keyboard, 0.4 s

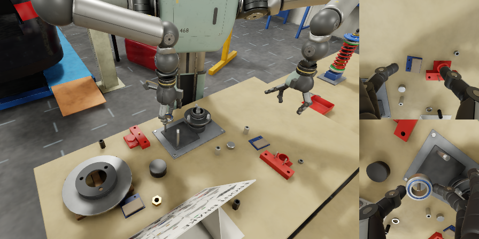R -40 539 615, -1 100 -1, 33 1 94, 40, tips 0 -30 145, 23 82 144, 0 28 146, -23 79 144. L 449 516 665, 2 100 0, 53 -1 -85, 68, tips 0 44 145, 23 -102 129, 0 -42 147, -23 -103 129. Base. Camera 707, 1 67 74, 100 -1 0

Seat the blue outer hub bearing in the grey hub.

R> d75 r8 w59 q21 x15 index 0 -3 1 ring 0 -2 1 L> x1
